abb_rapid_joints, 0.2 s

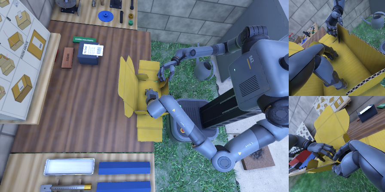R joints -19 29 -11 127 79 -35 27, 456 -97 814, 6 97 -23, 100 -6 1, 15, tips 16 35 121, 25 61 124, 6 70 123, -15 71 121. L joints 46 40 -46 95 87 -70 -46, 551 41 778, 0 -2 -100, 6 100 -2, 80, tips 17 1 123, 28 -95 125, 6 -96 124, -17 -95 121. Torso joints 560. Base. Camera 739 359 1636, -16 -38 -91, -99 3 16
T_ROB_R: MoveAbsJ [-19.4,29.2,-10.7,127.5,79.3,-35.0,26.8], vmax, fine, tool0;
T_ROB_R: g_MoveTo 14.7;
T_ROB_R: Set_thumb [16.1,34.5,121.4];
T_ROB_R: Set_index [24.8,61.4,123.5];
T_ROB_R: Set_middle [5.6,70.1,122.6];
T_ROB_R: Set_ring [-14.7,71.1,121.1];
T_ROB_L: MoveAbsJ [45.7,40.2,-46.4,95.0,86.7,-69.6,-46.0], vmax, fine, tool0;
T_ROB_L: g_MoveTo 79.8;
T_ROB_L: Set_thumb [16.5,1.2,123.5];
T_ROB_L: Set_index [27.9,-94.5,124.6];
T_ROB_L: Set_middle [5.6,-95.7,123.9];
T_ROB_L: Set_ring [-16.9,-95.0,120.7];
Set_torso [560.0];
Set_base [0.0,0.0,0.0];

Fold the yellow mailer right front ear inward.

T_ROB_R: MoveAbsJ [-21.7,31.3,-5.8,127.3,87.5,-37.3,21.8], vmax, fine, tool0;
T_ROB_R: g_MoveTo 36.2;
T_ROB_R: Set_thumb [16.1,18.5,123.4];
T_ROB_R: Set_index [25.8,76.4,124.5];
T_ROB_R: Set_middle [5.6,82.1,124.6];
T_ROB_R: Set_ring [-15.7,79.1,121.1];
T_ROB_L: MoveAbsJ [44.7,39.9,-46.0,94.0,87.7,-68.9,-47.7], vmax, fine, tool0;
T_ROB_L: g_MoveTo 64.5;
T_ROB_L: Set_thumb [17.8,-5.6,124.1];
T_ROB_L: Set_index [27.7,-94.6,124.5];
T_ROB_L: Set_ring [-16.7,-95.1,120.7];
Set_base [-0.1,0.0,0.0];
